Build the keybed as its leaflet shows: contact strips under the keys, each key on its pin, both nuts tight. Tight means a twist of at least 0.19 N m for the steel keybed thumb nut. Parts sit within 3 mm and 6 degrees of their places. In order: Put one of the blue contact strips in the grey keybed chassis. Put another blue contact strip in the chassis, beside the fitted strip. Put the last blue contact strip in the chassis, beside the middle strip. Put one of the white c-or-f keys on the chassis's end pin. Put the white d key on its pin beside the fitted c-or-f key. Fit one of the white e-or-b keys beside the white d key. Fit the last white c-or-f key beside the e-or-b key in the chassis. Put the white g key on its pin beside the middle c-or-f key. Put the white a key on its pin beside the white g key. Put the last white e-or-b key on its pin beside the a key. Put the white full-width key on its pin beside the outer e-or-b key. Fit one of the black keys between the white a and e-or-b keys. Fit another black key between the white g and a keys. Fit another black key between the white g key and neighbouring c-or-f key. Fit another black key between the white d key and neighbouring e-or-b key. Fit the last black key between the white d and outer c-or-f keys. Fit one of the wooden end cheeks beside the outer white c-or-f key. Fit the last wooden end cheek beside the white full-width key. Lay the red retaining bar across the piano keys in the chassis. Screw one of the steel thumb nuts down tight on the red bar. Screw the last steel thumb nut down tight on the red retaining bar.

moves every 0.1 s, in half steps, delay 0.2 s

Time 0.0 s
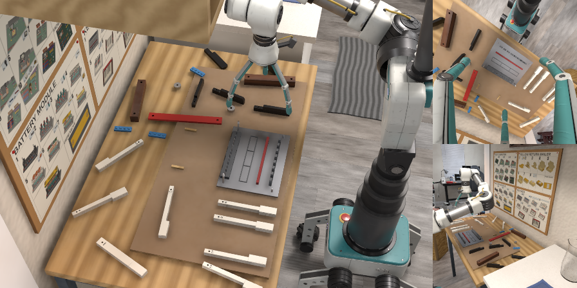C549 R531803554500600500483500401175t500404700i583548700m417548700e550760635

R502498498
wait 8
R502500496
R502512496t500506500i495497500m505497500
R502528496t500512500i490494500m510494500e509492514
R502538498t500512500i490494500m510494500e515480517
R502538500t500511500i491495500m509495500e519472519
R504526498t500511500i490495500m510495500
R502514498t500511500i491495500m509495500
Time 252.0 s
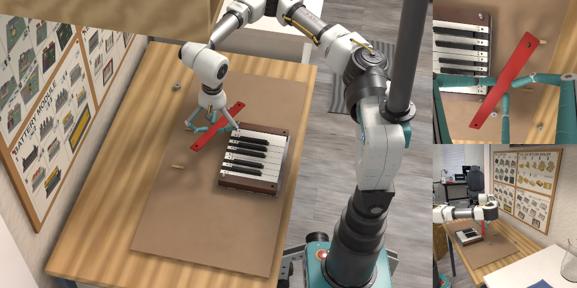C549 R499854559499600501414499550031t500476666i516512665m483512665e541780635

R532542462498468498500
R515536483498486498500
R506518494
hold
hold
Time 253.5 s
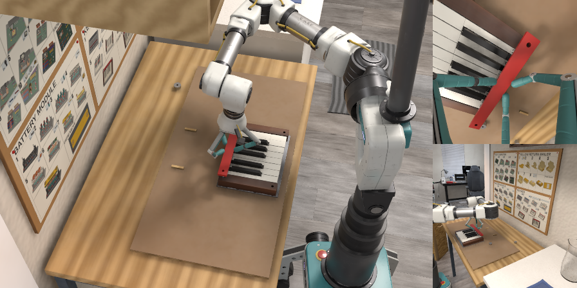C549 R507862549490599507403488522031t500476666i516512665m483512665e535781629

R502508498
R502512498i498496498
R502516498
R502514498
R502510498500500502500
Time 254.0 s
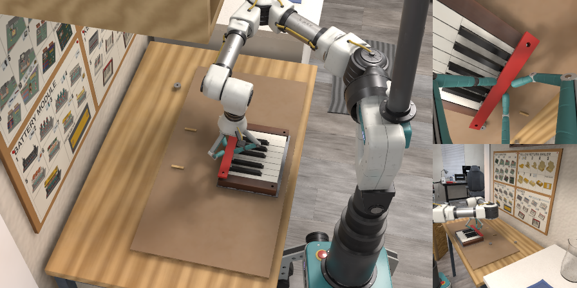C549 R506864549490599507403488522031t500476666i516512665m484512665e535782629

hold
hold
hold
R502500498
R502504498502500498500
R502506498
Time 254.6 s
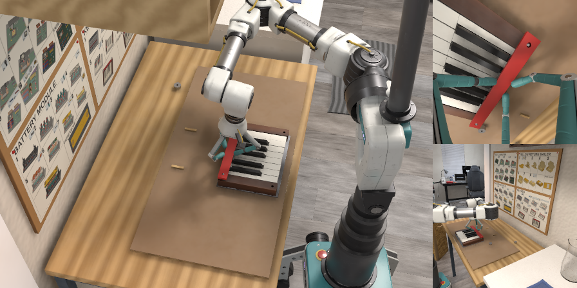C549 R506866549489599507403487522031t500476666i516512665m484512665e535783629

R500506498
R500504498
R502504498
R502502498t500504499i501498500m500498500
Rt500499500i506500501m495500501
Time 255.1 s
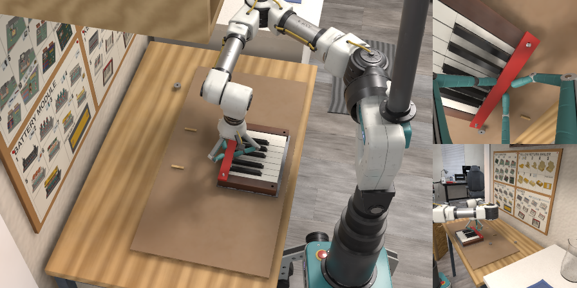C549 R506868549490599508403488522031t500476666i516512665m484512665e534784629

Rt500495501i509502502m491502502
Ri509503502m491503502
Rt500496501i507503502
Rt500497501i502501500
Rt500497502
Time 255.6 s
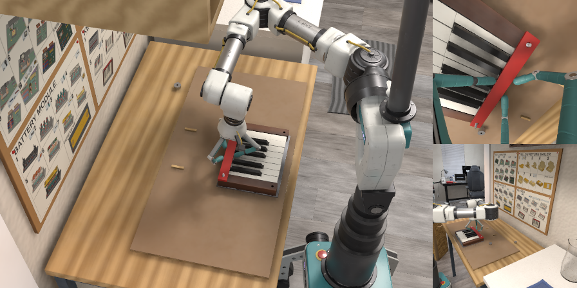C549 R506868549490599508403488522045t500472667i525515667m475514668e534784629

hold
Rt500497502
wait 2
R502480498
R502458500e508476508
R496432510500504502500t500499500
R487424527498510500500t500503499i498499500m502499499
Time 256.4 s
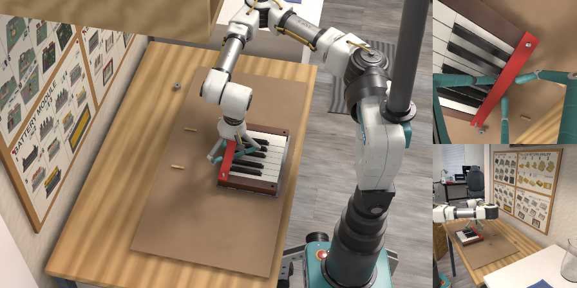C549 R506865549490599508403488522049t500468669i526515667m474515668e534783629

R473434557496520500500t500506499i496498501m504498500
R460454584496530498500m504497500
R451476604494536498500t500505500i496497500m504497500
R443488615494540498500t500503499i497498499m503498499
R442496619494542498500t500502500i498499500m502499500e566510549
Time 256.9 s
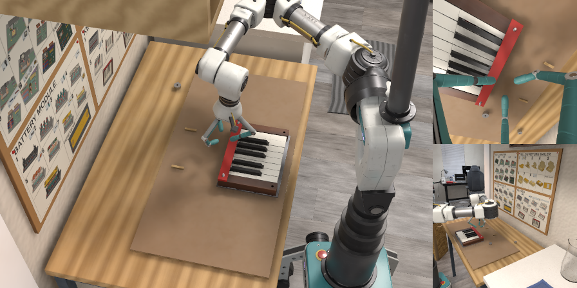C549 R501854559491599507407489534039t500474668i522513668m478513668e544779637

R444498619496542498500
R444498619496542500500
R444496617496542500500
R442496619496542500500
R442498619496542498500
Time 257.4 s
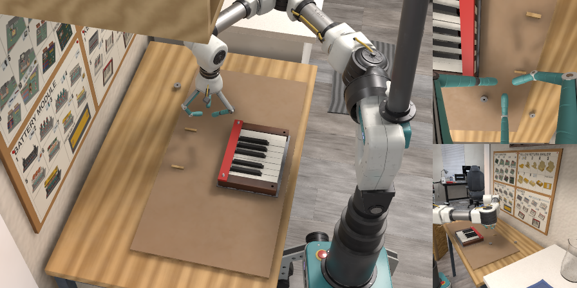C549 R489853585494600504422493562034t500477668i520512668m480511667e556781646

R442498619498542498500
R444498619498542498500e504498502
R444496617498542498500
R444498617498542498500
R445506613498542498500
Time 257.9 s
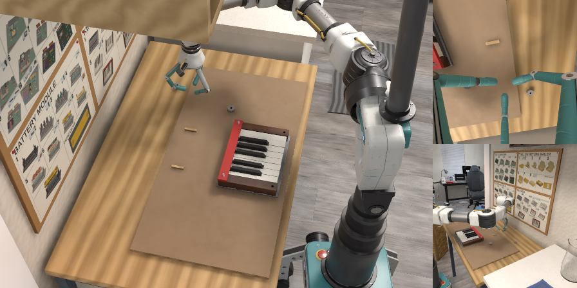C549 R476853611498600502444497583034t500477668i520512668m480511667e558782647

R449518605498538498500
R462538578500528500500
R476556549500518500500
R489564525
R496558508
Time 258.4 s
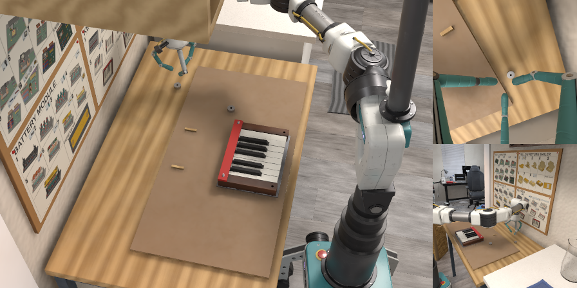C549 R465858633500600499469501595034t500477668i520512668m480511667e553784645

R500536500502502502500
hold
hold
R504498498
hold
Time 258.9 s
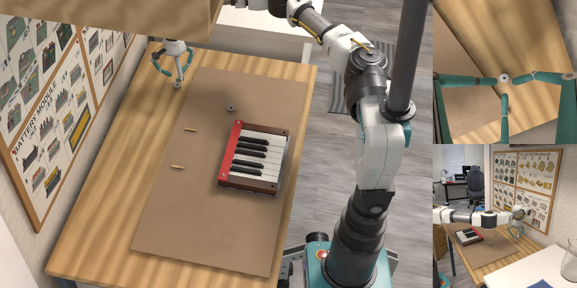C549 R463867635500600500472500596034t500477668i520512668m480511667e553787644

hold
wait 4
R504514496
R504532496
R502550496
R502552496
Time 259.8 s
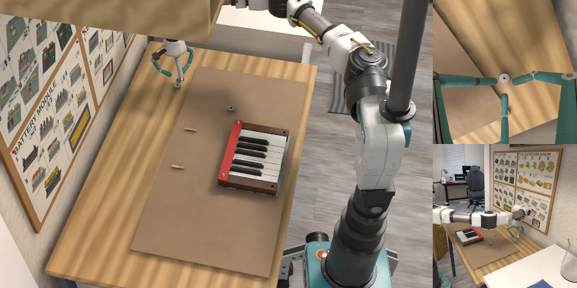C549 R464869635500600500472500596034t500477668i520512668m480511667e553788644

R502546496
R504536498
R502522498
hold
R502500498
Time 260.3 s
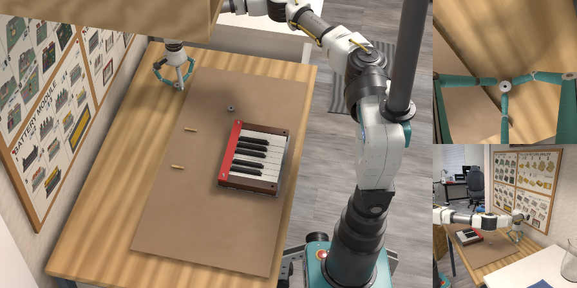C549 R464880635500600500472500596034t500477668i520512668m480511667e552792644

Rt500503500i497498500m502499500
Rt500505500i496497500m504498500
Rt500505500i496497500m504498500
Rt500505500i495497500m504498500
Rt500501499i498499499m501499499
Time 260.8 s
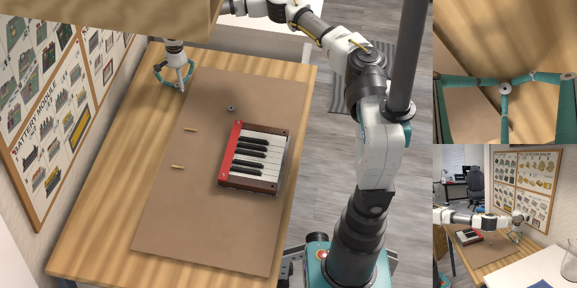C549 R464880635500600500472500596025t500481668i516509668m484509667e552792644

Rt500503498i496498497m503498498
Rt500505496i494496495m506496496
Rt500506497i493496496m507496496
hold
hold
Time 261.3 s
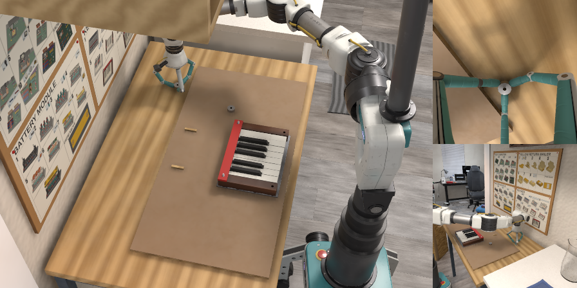C549 R464880635500600500472500596021t500483666i514508666m485508666e552792644

R502474498i495496498
R502452498
R502424498
R502412498e498468500
R502404496500498500500
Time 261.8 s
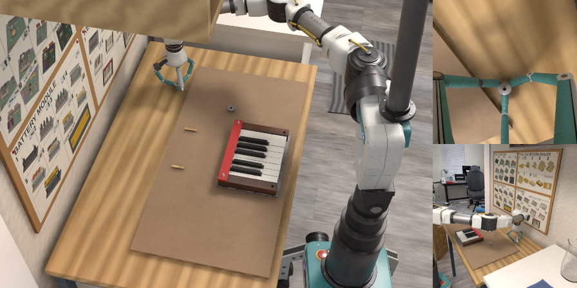C549 R464876635500600500472500596021t500483666i514508667m486508666e553790644

R504402492500496498500
R511404473500486498500
R520412451500474500500
R530438420500458500500
R539464396500446500500
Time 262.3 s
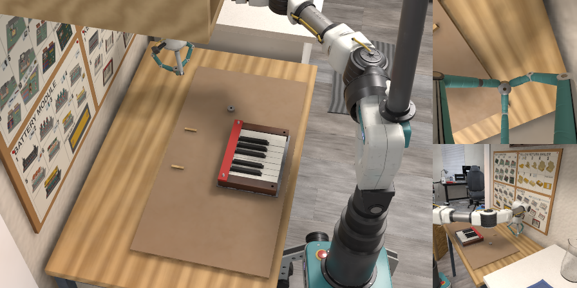C549 R464856633500600500467500595021t500483666i514508667m486508666e554783645

R544484380500436498500
R546492374500432498500e498496498
R548496374500432498500e492494494
R548496374500432500500
R550498371498432500500
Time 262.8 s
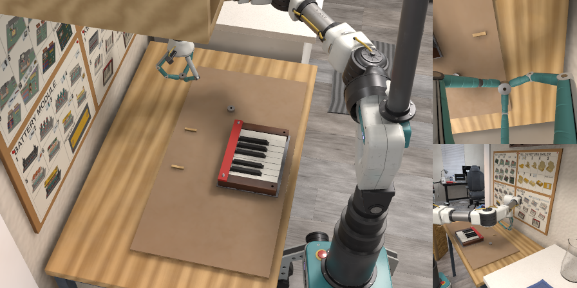C549 R474850607500600501428499569021t500483666i514508667m486508666e554781645

R548496372498430500500
R548498372498430498500
R548498374500432498500
R548498372500432498500e456494468
R548496374500432498500e452492462
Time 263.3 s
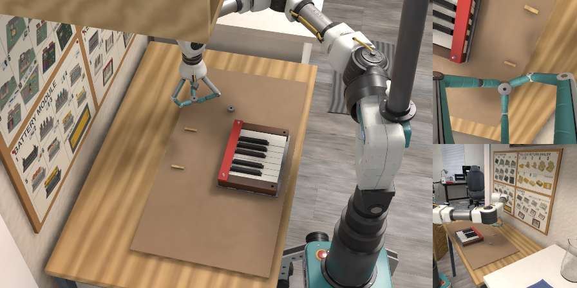C549 R483850583499600500404499529021t500483666i514508667m486508666e548781641

R548496374498432500500e452492460
R548498374498432500500e446494451
R548498374498432500500
R548498374500432498500
R548500374500432498500
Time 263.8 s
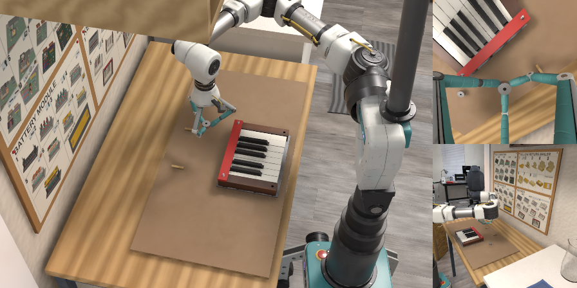C549 R493850556500600500402500479021t500483666i514508667m486508666e537778631

R546506378500434498500
R539524396498444500500
R530544418498456500500
R520558451498474500500i494495497m505496498e479526473
R511556475
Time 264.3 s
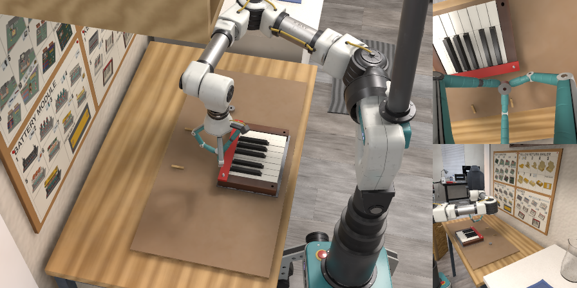C549 R503854530500600500425500434020t500483666i514508667m486508666e524780615

R506538492
R504518498500498500500
hold
hold
hold
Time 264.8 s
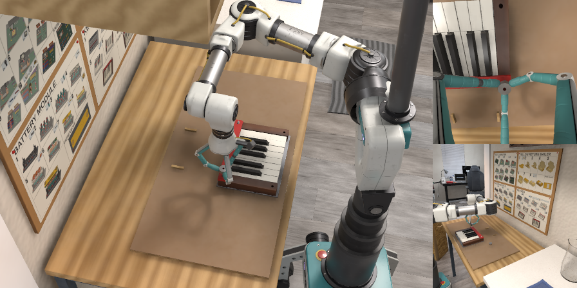C549 R504862527500600500429500430020t500483666i514508667m485508666e522783613

hold
R502500498
R502502498
R502504498
R502504498
R502506498
R502506498
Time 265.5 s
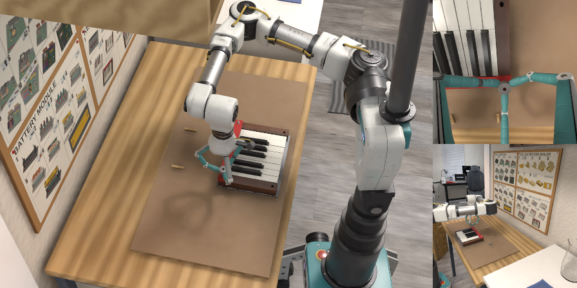C549 R504863527500600500429500430020t500483666i514508667m485508666e522783613

R502510498
R502512498
R502510498
R502506498
hold
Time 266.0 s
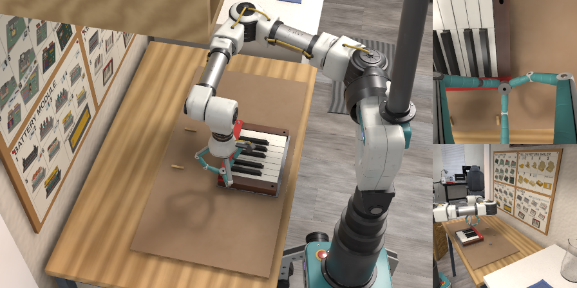C549 R504865527501600500429501430020t500483666i514508667m485508666e522785613

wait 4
R502500498
hold
hold
R500500498500544500500
R500500498500588502500
R502500498500622502500
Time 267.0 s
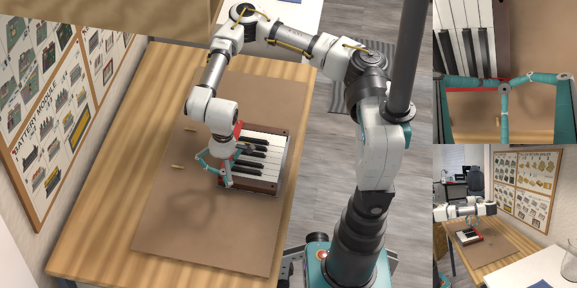C549 R504866527500600500426500433020t500483666i514507667m486508666e522785613

R502498498500632500500e502498502
R502500498500634500500
R502498498500634500500
R502500498500634500500
R502498498500634500500e502498502
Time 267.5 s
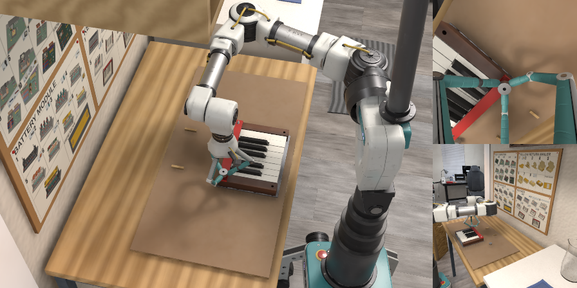C549 R504866527500600500402500521020t500483666i514507667m486508666e522785613

R502498498502634500500
R502498496502634500500
R502500496502634500500
R500500496500632500500
R500498496500632500500e502498502
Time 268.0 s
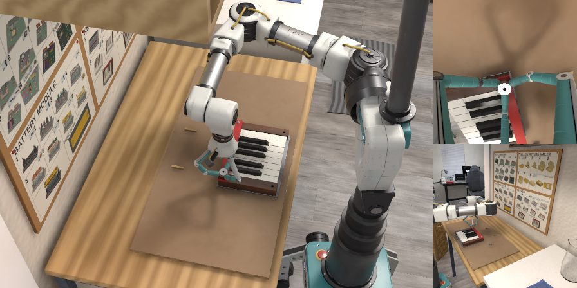C549 R504866527501600500464500593020t500483666i514507667m486508666e522785613

R500498496500634500500
R500498496502634500500
R500498496502634500500t500504498i495496497m506495496
R500498498502634500500
R500498498502634500500e502496504
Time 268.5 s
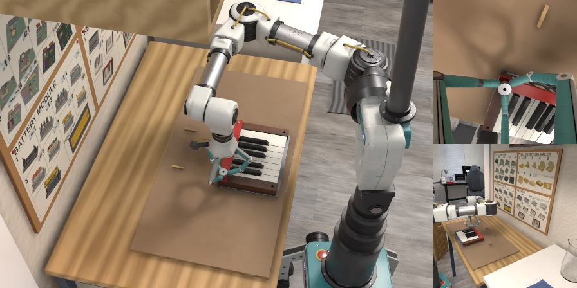C549 R504866527501600500558500582021t500484666i514508667m485509667e522784613

R500498498502634500500
R500498498502634500500
R500498498500634500500
R500498498500634500500e504496506
R500498498500632500500
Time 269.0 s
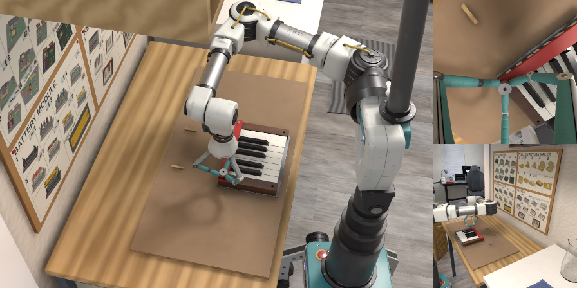C549 R504866527501600500599499486021t500484666i515508667m486509666e522784613

R500498498502632500500
R500498498502634500500
R500498498500634500500
R500498498500634500500e504496508
R500498500500626500500t500503498i495497497m503496498
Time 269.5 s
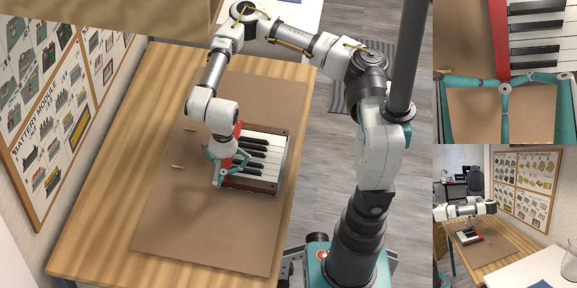C549 R504866527500600500552500414021t500483666i515507667m486508666e522783613

R502498500500590498500t500501499i498499499m501499499
Rt500499500i500501500m499500500
R502498498500516500500t500499500i501501500m499501500
Rt500498500i501501500m498501500
R502498498t500498500i502501500m498501500
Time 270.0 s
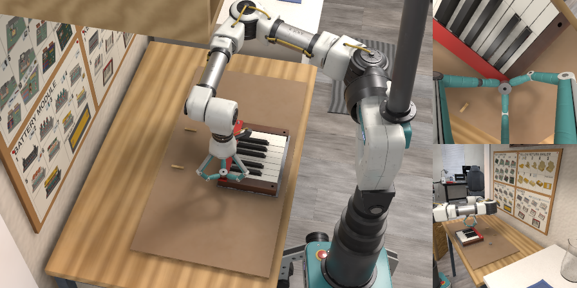C549 R504866527500600499495500400024t500482666i516508667m485509666e522783613

hold
R502500498i501501500
R502502498t500499501m499500501
Ri500501500
Rt500499501m499500501
hold
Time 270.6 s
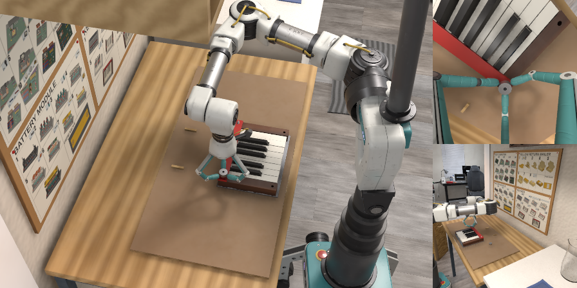C549 R504866527500600500495500400029t500479667i518510667m482510667e522783613

hold
R502498498500454500500
R502498498500408500500
R502498498500372500500e502502506
R502498498500364500500
R502498498500362500500
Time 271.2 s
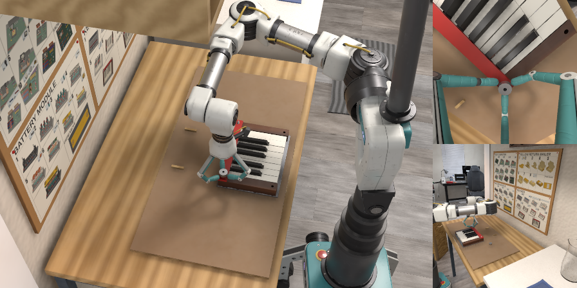C549 R504866527500600500526500403029t500479668i518510667m482510667e522783613

R502496498500360500500
R502498498500360500500
R502498498500360500500e502500504
R502500498500360500500
R502498498500360500500
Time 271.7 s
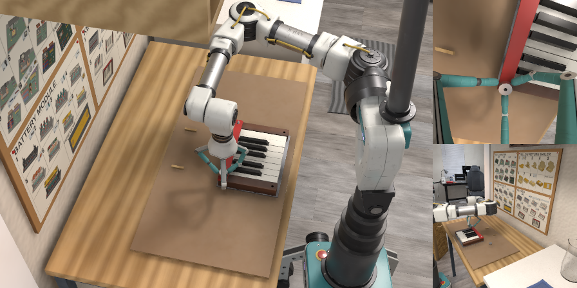C549 R504866527501600500596499473029t500479668i518510667m482510667e522784613

R502498498500360500500
R502498498500360500500
R502498498498360500500e502500504
R502498498498362500500
R502498498498362500500
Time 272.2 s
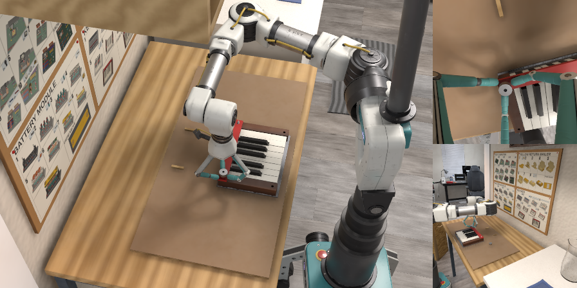C549 R504866527501600500565499576029t500479668i518510667m482510667e522785612

R502498498500362500500
R502498498500360502500
R502498498500360502500e502500504
R502498498500360500500
R502498498500360500500
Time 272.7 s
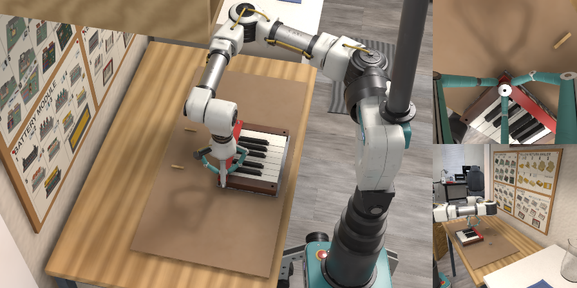C549 R504866527500600500468500595029t500479668i518510667m482510667e522785613

R502498498500360500500
R502498498498360500500e504502506
R502496500500360500500
R502498498500362500500
R502498498500362500500
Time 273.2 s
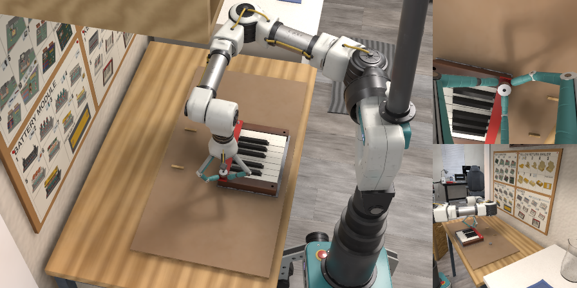C549 R504866527500600500402500521029t500479668i518510667m482510667e522785613

R502498498500360500500t500503500i498499500m502499500
R502498500500360500500t500505500i496498500m504498500e504500506
R502498498500368500500t500505500m504498500
R502498498500406500500t500501499i500501500m501500500
R502498498500458500500t500502498i498498498m503499498
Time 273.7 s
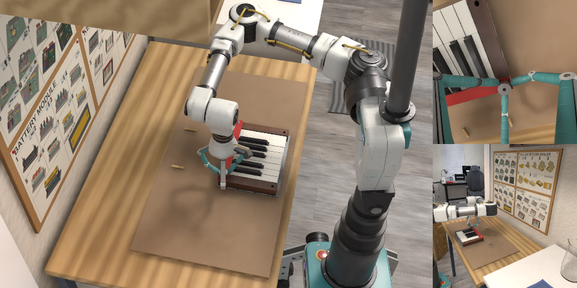C549 R504866527500600500432500427023t500483668i515509667m485509668e522785613

R500498498500530500500t500505497i495496497m505497497
R500498498500588500500t500503498i497497498m503498498
R502498498502624500500t500503498i497497498m503498498e500498502
R502496498502636500500i496498498
R502496498502638500500t500504498i495498498m503497498
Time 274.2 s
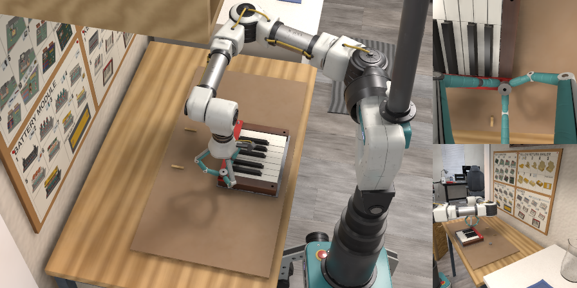C549 R504866527500600499425500434021t500483667i515508667m486509667e522786613

R502496498500638500500t500505498i494498498m504496498
R502496498500640500500t500506497i494497497m505496497e502498502
R502496498500640500500
R502496496500640500500
R502496496500640500500
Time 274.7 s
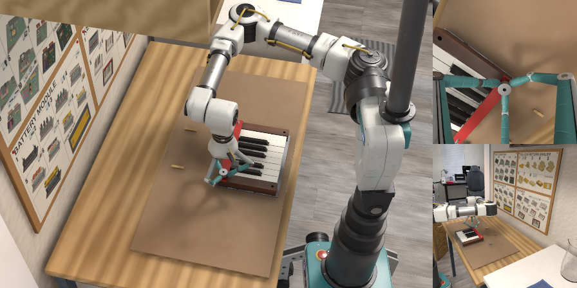C549 R504866527500600500405500530020t500483667i514508666m486509667e522785613

R502496496502640500500e500496500
R500496496502640500500
R500496496502640500500
R500496498502640500500
R500496498502640500500t500504498i495496497m505494497
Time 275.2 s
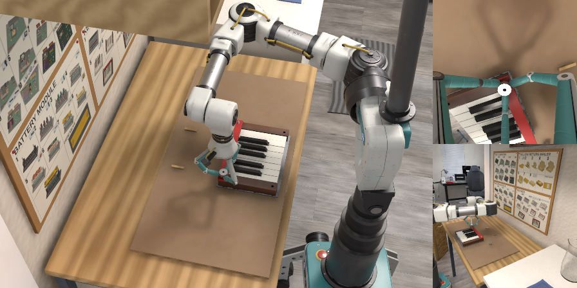C549 R504866527501600500478500597020t500484666i514509666m486509667e522785613

R500496498502638500500e502496504
R500496496500638502500
R500496496500640502500
R500496496502640500500
R500496498502640498500e502496502
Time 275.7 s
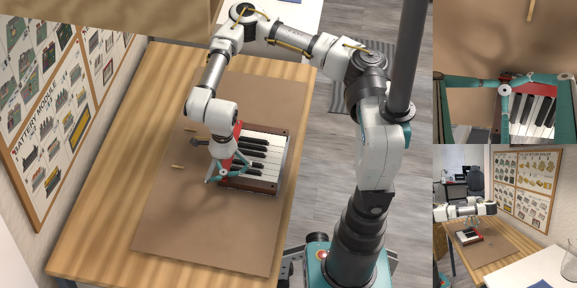C549 R504866527500600500572500569021t500484666i514509666m486509667e522784613

R500496498502640498500
R500496498500640500500
R500496498500640500500
R500496498500640500500e502496502
R500496498502640500500
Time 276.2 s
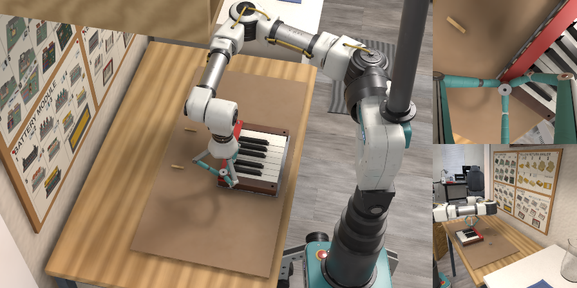C549 R504866527501600500596499473020t500484666i514508667m486509667e522784613

R500496498502640500500
R500496498500640500500
R500496498500632500500t500503499i495497497m503496497
R500496498500594500500t500501499i498499499m501499499
Rt500500499i500501500m499500500
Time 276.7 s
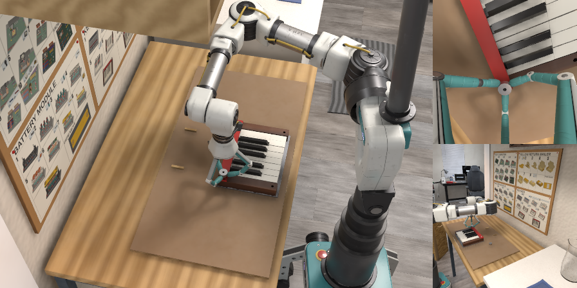C549 R504866527500600500526500403020t500483667i515508667m487508667e522783613

Rt500499500i501501500m499501500
Rt500499500i501501500m498501500e502496502
Rt500498500i502501500m497501500
hold
hold
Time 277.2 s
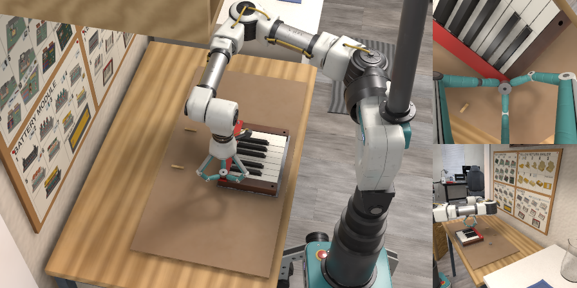C549 R504866527500600500495500400026t500481667i517509667m484510667e522783613

Rt500499500i501501500m499501500
hold
Rm499500500
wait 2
R502498500500456500500
R502498500500410500500
R502498498500374500500
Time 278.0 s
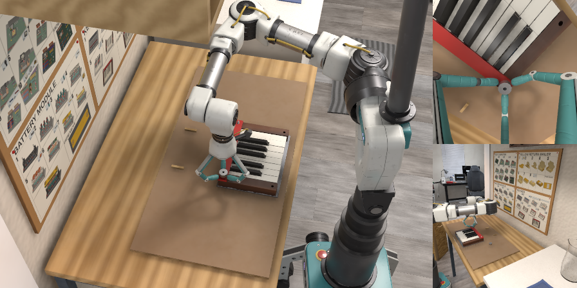C549 R504866527500600500501500400030t500479667i518511667m482510667e522783613

R502498498500364500500e502502504
R502498498500360500500
R502498498500360500500
R502498498500360500500
R502498498500360500500e500502500
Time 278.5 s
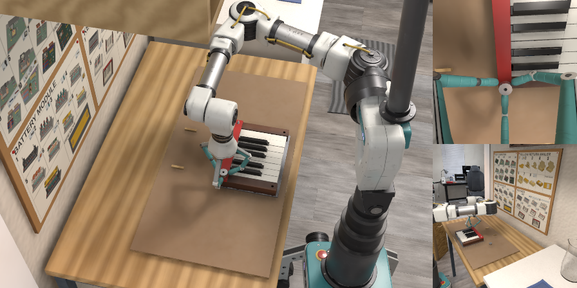C549 R504866527501600500583499445030t500479667i518511667m482510667e522784613

R502498498500360500500
R502498498500362500500
R502498498500362500500
R502498498500362500500e502502504
R502498498498360500500
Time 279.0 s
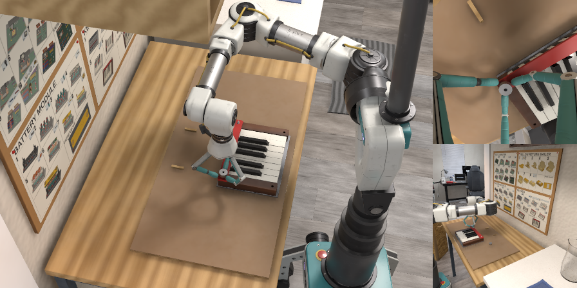C549 R504866527501600500585499552030t500479667i518511667m482510667e522784613

R502498498498360500500
R502498498500360500500
R502498498500360502500e502500504
R502498498500360502500
R502498498498362500500
